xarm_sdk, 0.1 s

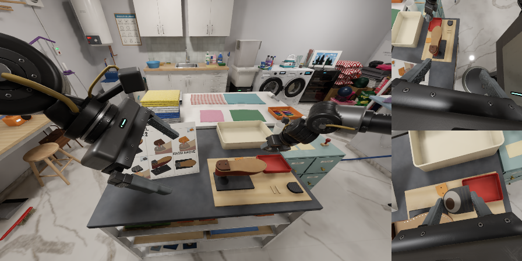R 595 -401 201, 51 1 -86, 3 -100 0, 61. L 313 40 465, 11 -65 -75, -98 6 -20, 110. Base. Camera 137 -5 665, 80 -4 -60, -5 -100 0
right.set_servo_cartesian([595.1, -400.8, 201.4, -180.0, -30.5, 1.5])
right.set_gripper_position(472)
left.set_servo_cartesian([313.3, 40.1, 465.0, -165.0, -38.9, -103.2])
left.set_gripper_position(850)
base.move(0.0, 0.0, 0.0)

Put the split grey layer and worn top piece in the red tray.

right.set_servo_cartesian([604.4, -437.8, 168.6, -180.2, -30.6, 1.5])
right.set_gripper_position(396)
left.set_servo_cartesian([313.6, 41.1, 464.8, -165.0, -38.9, -103.2])
base.move(0.2, 0.0, 0.0)
